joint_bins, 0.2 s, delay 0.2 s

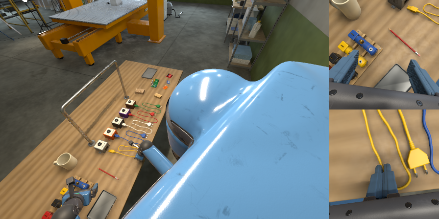R joints 16 -14 95 12 -62 146, 411 -267 16, 37 9 -92, 23 -97 0, 4. L joints -23 -8 116 4 -72 154, 469 33 185, 51 -29 -81, -71 -68 -20, 94. Torso joints 805. Camera 70 -65 928, 34 -55 -76, -85 -52 0

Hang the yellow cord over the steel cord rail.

129 126 144 129 118 129 0 128 128 128 128 128 128 255 128
